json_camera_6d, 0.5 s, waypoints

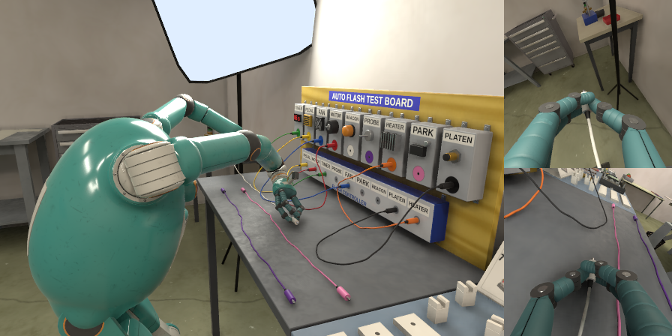R 137 155 1125, 24 72 -65, -81 -22 -54, 0, tips 0 -6 143, 12 -2 142, -12 16 147. L -107 -57 1765, -31 32 89, 93 29 22, 0, tips 0 9 145, 12 1 143, -12 -14 147. Base. Camera 462, -2 -97 -25
{"right": {"position": [0.137, 0.155, 1.125], "rotation": [0.529, -0.662, -0.530, -0.813, -0.216, -0.541], "gripper": 0.000, "thumb": [0.000, -0.006, 0.143], "index": [0.012, -0.002, 0.142], "middle": [-0.012, 0.016, 0.147]}, "left": {"position": [-0.107, -0.057, 1.765], "rotation": [0.191, -0.902, 0.388, 0.930, 0.292, 0.221], "gripper": 0.000, "thumb": [0.000, 0.009, 0.145], "index": [0.012, 0.001, 0.143], "middle": [-0.012, -0.014, 0.147]}, "base": [0.000, 0.000, 0.000]}

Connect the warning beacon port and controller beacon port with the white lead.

{"right": {"position": [0.134, 0.129, 1.126], "rotation": [0.529, -0.662, -0.531, -0.813, -0.217, -0.540], "gripper": 0.000, "thumb": [0.000, 0.003, 0.139], "index": [0.012, -0.003, 0.141], "middle": [-0.012, -0.001, 0.140]}, "left": {"position": [-0.107, -0.057, 1.765], "rotation": [0.191, -0.902, 0.388, 0.930, 0.293, 0.221], "gripper": 0.000, "thumb": [0.000, -0.002, 0.141], "index": [0.012, 0.004, 0.141], "middle": [-0.012, 0.004, 0.139]}, "base": [0.000, 0.000, 0.000]}
